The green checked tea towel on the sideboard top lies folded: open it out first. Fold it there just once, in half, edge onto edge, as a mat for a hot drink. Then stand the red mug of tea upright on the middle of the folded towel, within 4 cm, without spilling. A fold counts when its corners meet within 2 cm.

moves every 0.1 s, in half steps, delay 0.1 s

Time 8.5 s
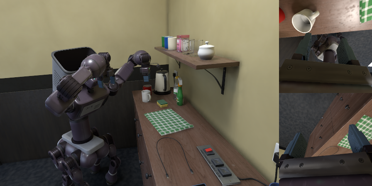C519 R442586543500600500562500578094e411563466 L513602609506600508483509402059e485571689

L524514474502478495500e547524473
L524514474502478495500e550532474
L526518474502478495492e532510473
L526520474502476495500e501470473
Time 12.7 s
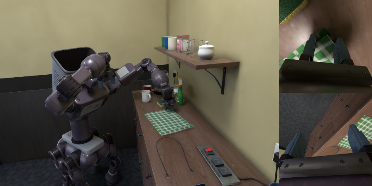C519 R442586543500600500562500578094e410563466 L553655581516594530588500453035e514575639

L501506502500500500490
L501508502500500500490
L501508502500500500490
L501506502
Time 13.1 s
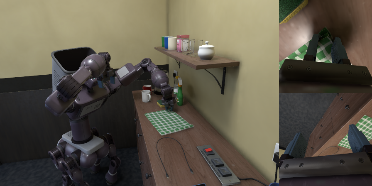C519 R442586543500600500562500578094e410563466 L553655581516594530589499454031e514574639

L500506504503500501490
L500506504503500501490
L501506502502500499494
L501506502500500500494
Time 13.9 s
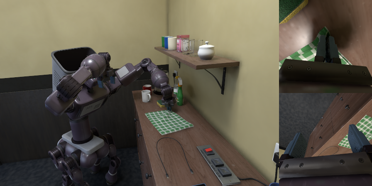C519 R442586543500600500562500578094e410563466 L553655581516594530589499454005e514574639

L482422453495502493495e489478494
L474422435490502487500e493486490
L469442418484504479500e494486476
L467466405482506473500e499494468
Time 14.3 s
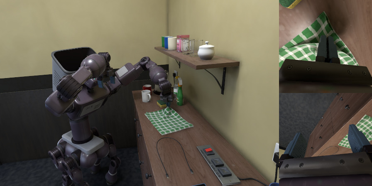C519 R442586543500600500562500578094e411563466 L549642573520594526588494453002e512571638

L465488400478508470500e505506456
L466504397475506472500e508512453
L466526401476506475500e515526450
Re502500499 L466540408478506479500e522548451
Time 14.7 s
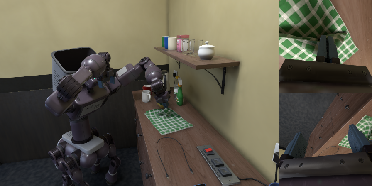C519 R442586543500600500562500578094e411563466 L544637555537592514583473452002e513571629

L476544434483506486500e525560463
L490532461490504491500e521554484
L493518479493502494500e520554496
L489520481494502496500e524574496
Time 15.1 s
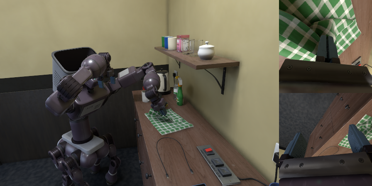C519 R442586543500600500562500578094e410563466 L538644538550587500577456454002e517581622

L496522482495500498500e524582500
L500514491e515558500
L502500499e504520500
hold
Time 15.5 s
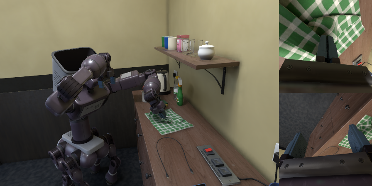C519 R442586543500600500562500578094e411563466 L537648535551586497576453455002e521595622

hold
hold
hold
hold
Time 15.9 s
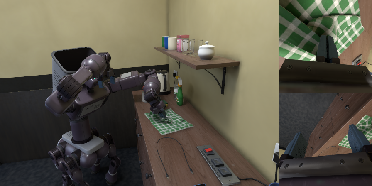C519 R442586543500600500562500578094e411563466 L537648535551586497576453455002e521595622

R528512484501524497493 L498498501500500500540
R558528464501548497485 L500498500500500500540e503510501
R581538450503566497500 L501496497500500500540e503512501
R588538447502572495480 L500490500500502500540
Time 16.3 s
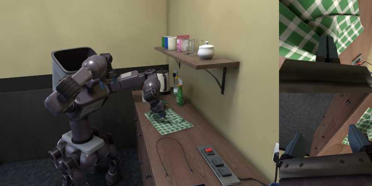C519 R447588540501600501574499567090e410564465 L536647535551586497576453455002e521595622

R590538446502576495500 L499464507502516506540
R589540444502578495492e505512496 L499444518507532512532
R593542442502578495500e506508499 L505438533512546519500
R593540444499578494492 L511446545517554519500
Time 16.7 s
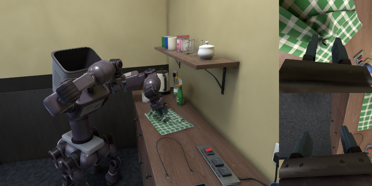C519 R465596529504600501598496521062e410568463 L536641537547588494572457446041e521594626

R591542449501578493500 L519462559519558518500
R591544454502576495494 L524482566521558517500e496500567
R592546460504576494500 L528496569521558517500e496506565
R590546472504576494496 L528500571520558515500e494508561
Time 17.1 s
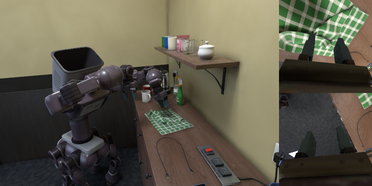C519 R481604519507600499596493473049e415571464 L539633546534594489553472420044e520591639

R586546487503578492500 L527500573517560514500
R585548500503578492500 L525506572517560514500
R587554515506578493500e553514547 L523514568517560514500
R585558524508576492500 L520518566516560513497
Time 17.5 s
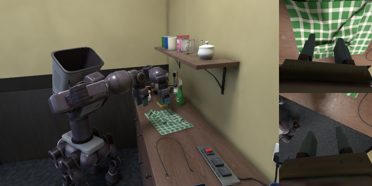C519 R501614514510599497563491422044e424574470 L545633562517598491513489401044e518592651

R582558538507576491500 L515518565515562513500
R581558550507576491497 L515520563513560514500
R581560556507576491500 L513520555512552512500
R580560554507576491500 L509518542508540509497
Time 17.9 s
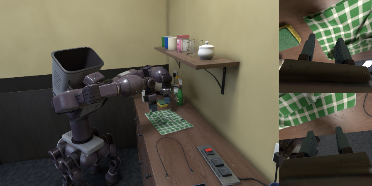C519 R518626521513599496513494401044e436579482 L548636576505600496471498404044e516593658

R569552548507566491500 L505508522504522505500
R555542541508554492500
R533524525505532496500
R512510512501512497500 L500500500500500500500
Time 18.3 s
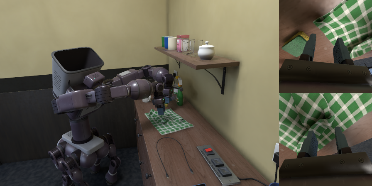C519 R532637530515599494467499406041e447586497 L550639581500600500454500411041e516593661

hold
hold
R502504499503526503500
R502510495507554506500
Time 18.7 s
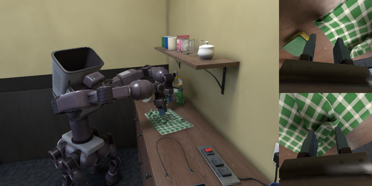C519 R534638531516598493462500408041e448587499 L550639582500600500454500411041e516593661

R501512493509576507500
R501512493512586508500
R502512495512590508500
R501514493512590508500
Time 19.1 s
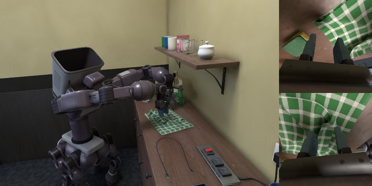C519 R534640530508599494423502436041e450589502 L550639581500600500454500411041e516593661

R499512494509578507500e508508514
R500508496509564505500e505504511
R502502499505536502500
R500502500503514501500
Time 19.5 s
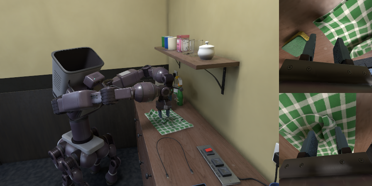C519 R534642529501600499401501486041e451591505 L550639581500600500454500411041e516593661

hold
hold
R497516503500496500503
R496532506500494500500
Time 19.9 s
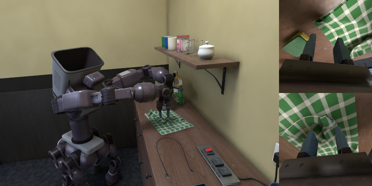C519 R535643529500600500400500493041e451592505 L550639581500600500454500411041e516593661

R495544504500494500500
R499540503500496500500
R500532500
R501526502500498500488
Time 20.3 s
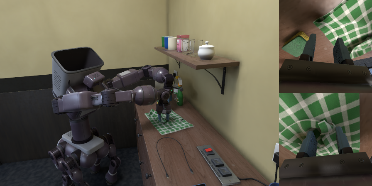C519 R534650530500600500401500489044e452595504 L550639581500600500454500411041e516593661

R503518501
R505510502500500500490
R507500501
R509498500500500500490
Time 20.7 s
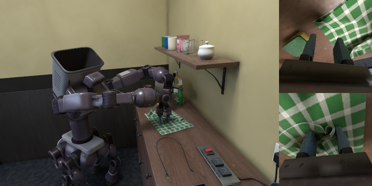C519 R535654530500600500401500488040e452597505 L550639581500600500454500411041e516593661

R511498500500500500490
R512502502500500500490
R510500502500500500490
R507500501500500500490
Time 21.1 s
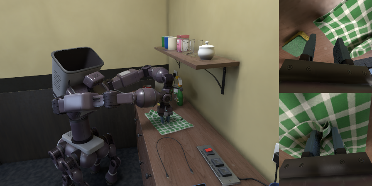C519 R536654530500600500401500488022e453599508 L550639581500600500454500411041e516593661

R504500500500500500490
R500500500500500500490
R500500500500500500494
R500500500500500500494
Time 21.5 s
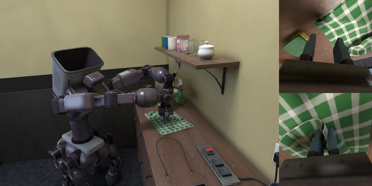C519 R537654530500600500401500489013e454600509 L550639581500600500454500411041e516593661

hold
hold
hold
hold
R500478491498496496500
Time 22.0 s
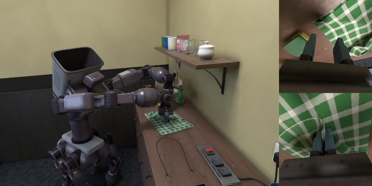C519 R537654530500600500401500489005e454600509 L550639581500600500454500411041e516593661

R501456482498490494500
R500436476497486493500
R500436476495486493495
R501440478495486493500
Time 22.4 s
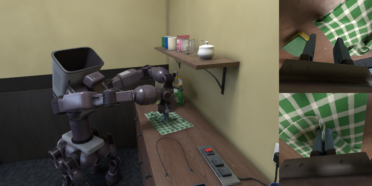C519 R537646527503600499402503483004e452595506 L550639581500600500454500411041e516593661

R500452480497488493500
R500470489
hold
hold
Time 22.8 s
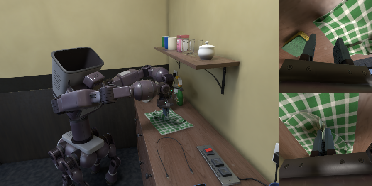C519 R537637524508600497403507475004e450589503 L550639581500600500454500411041e516593661

hold
hold
hold
hold
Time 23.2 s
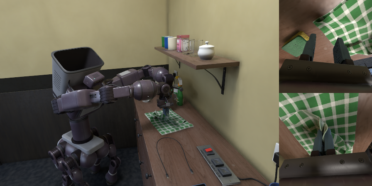C519 R537636524508600497403507475003e450589503 L550639581500600500454500411041e516593661

hold
hold
hold
R506484478494486496500
R511470456490472491500
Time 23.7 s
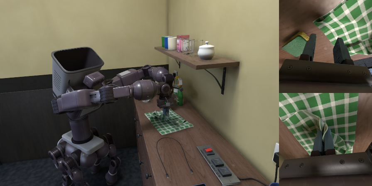C519 R537636524508600497403507475003e450589503 L550639581500600500454500411041e516593661

R515454435488460488500
R516450427485454487500
R520446421483452486500
R519450422483452486500
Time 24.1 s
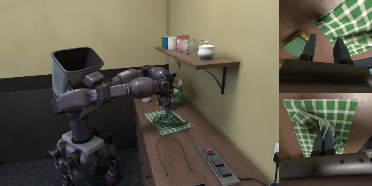C519 R541627510518598491416511447003e448585499 L550639582500600500454500411041e516593661

R518456420481452486500
R516462417478452485500
R516470412477454486500
R516476410475456487500
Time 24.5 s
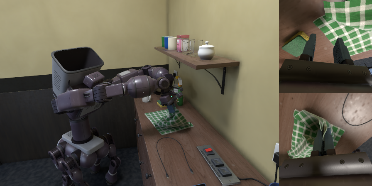C519 R544618494532594486439509421003e444583493 L550639581500600500454500411041e516593661

R515482409472456486500
R512486407470456487500
R511490406470458487500
R511492410470460487500
